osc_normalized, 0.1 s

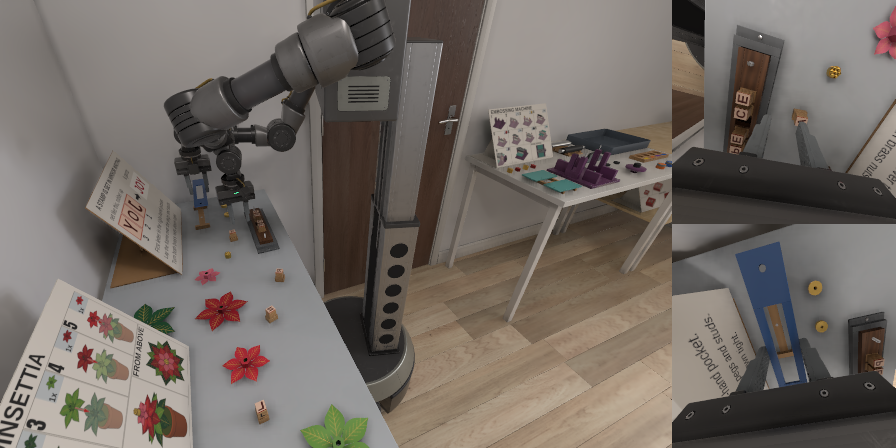R 563 -169 921, 1 0 -100, -96 -27 -1, 43. L 403 -14 882, 0 0 -100, 95 32 0, 36. Base. Camera 194 921 1441, -10 -84 -54, -99 11 1

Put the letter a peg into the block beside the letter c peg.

[-0.004, 0.000, -0.005, 0.000, 0.000, 0.000, 0.40, 0.052, 0.006, -0.031, 0.000, 0.000, 0.000, 0.35, 0.000, 0.000, 0.000]
